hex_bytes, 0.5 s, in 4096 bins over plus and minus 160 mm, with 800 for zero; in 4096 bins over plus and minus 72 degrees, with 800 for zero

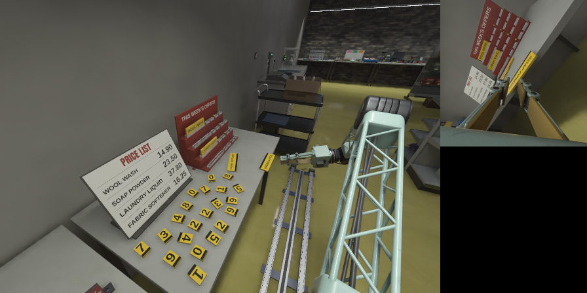R 404 642 867, -95 25 18, 29 92 26, 26. Base. Head -23 32. Camera 689, 0 53 85, 100 0 0

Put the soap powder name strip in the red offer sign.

79796D9769079B59E2DA9800800800800800
